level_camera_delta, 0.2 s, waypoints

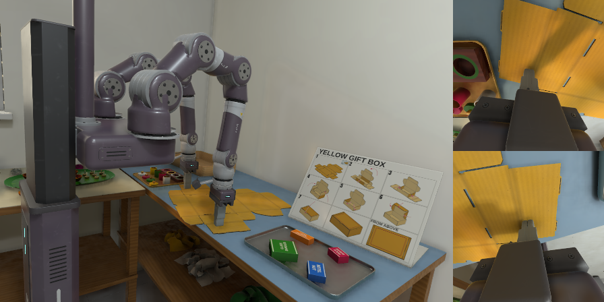R 10 420 942, -1 100 0, 42 0 -91, 0. L -144 418 1303, 3 100 2, 43 1 -90, 0. Base. Camera 435, 2 18 98, 100 -9 0

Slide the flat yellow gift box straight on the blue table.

R500502500499500500505 L501502501500501500500 B500500500
